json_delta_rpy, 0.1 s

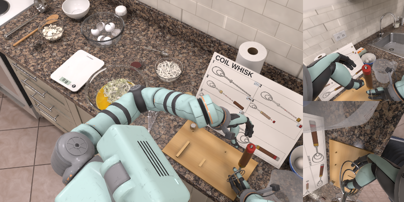R 396 -123 91, 56 82 -9, -5 -8 -100, 42, tips 14 13 105, 19 72 106, 4 64 107. L 394 -105 329, -8 -44 -89, -98 18 0, 41, tips 13 -12 104, 18 -66 105, 4 -67 106. Base. Camera -136 -192 1197, 45 37 -81, 61 -79 -2

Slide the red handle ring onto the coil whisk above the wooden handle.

{"right": {"grip": 0.33}, "left": {"position": {"x": 6.1, "y": 14.8, "z": -9.1}, "rotation": {"roll": 1.4, "pitch": -0.4, "yaw": -0.7}}}
